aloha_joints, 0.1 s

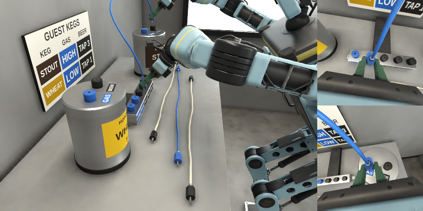R joints 148 48 -89 77 80 -76 27, 705 -356 318, 65 -1 -76, 4 -100 5, 24. L joints 141 19 -105 93 65 -69 75, 664 55 147, 66 -1 -76, -9 -99 -6, 24. Torso joints 286. Base. Camera 481 885 546, 13 -85 -51, -99 -15 1
[2.466, 0.334, -1.829, 1.615, 1.127, -1.208, 1.310, 0.22, 2.579, 0.829, -1.551, 1.339, 1.400, -1.327, 0.469, 0.22, 0.286, 0.000, 0.000, 0.000]

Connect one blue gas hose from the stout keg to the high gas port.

[2.429, 0.320, -1.846, 1.593, 1.039, -1.175, 1.411, 0.00, 2.553, 0.830, -1.546, 1.337, 1.358, -1.260, 0.545, 0.00, 0.287, 0.000, 0.000, 0.000]
